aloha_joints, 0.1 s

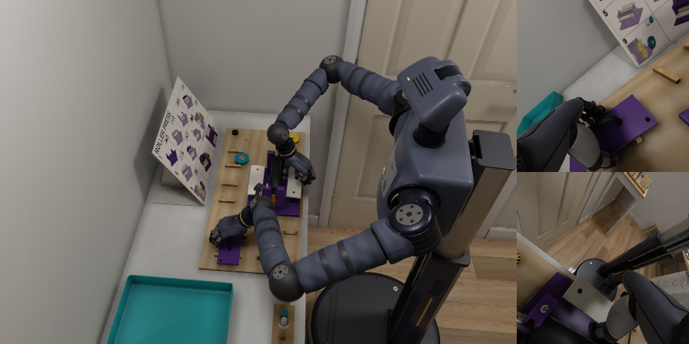R joints 82 43 -103 106 103 -86 -126, 395 -182 897, 17 9 -98, -98 -10 -18, 58, tips 15 10 124, 24 83 125, 6 83 125, -10 40 66, -21 39 59. L joints 65 26 -93 93 28 -72 87, 572 70 836, 0 0 -100, -99 -11 0, 66, tips 16 -7 124, 21 -88 125, 4 -88 125, -12 -87 121, -28 -84 109. Torso joints 736. Base. Camera 293 947 2147, 14 -67 -73, -98 -20 0
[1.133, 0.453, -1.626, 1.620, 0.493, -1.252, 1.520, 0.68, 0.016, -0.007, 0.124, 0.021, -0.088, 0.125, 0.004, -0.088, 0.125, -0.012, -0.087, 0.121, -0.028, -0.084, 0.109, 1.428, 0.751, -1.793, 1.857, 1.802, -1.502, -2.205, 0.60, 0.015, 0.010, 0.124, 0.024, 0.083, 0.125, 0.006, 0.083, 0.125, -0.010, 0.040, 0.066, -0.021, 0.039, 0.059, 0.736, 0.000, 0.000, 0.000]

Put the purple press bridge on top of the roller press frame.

[1.132, 0.452, -1.626, 1.620, 0.492, -1.253, 1.521, 0.53, 0.016, -0.020, 0.124, 0.021, -0.082, 0.126, 0.004, -0.083, 0.125, -0.012, -0.085, 0.121, -0.028, -0.085, 0.109, 1.427, 0.769, -1.793, 1.864, 1.798, -1.503, -2.215, 0.58, 0.015, 0.013, 0.124, 0.024, 0.082, 0.125, 0.006, 0.082, 0.125, -0.010, 0.040, 0.066, -0.021, 0.039, 0.059, 0.736, 0.000, 0.000, 0.000]
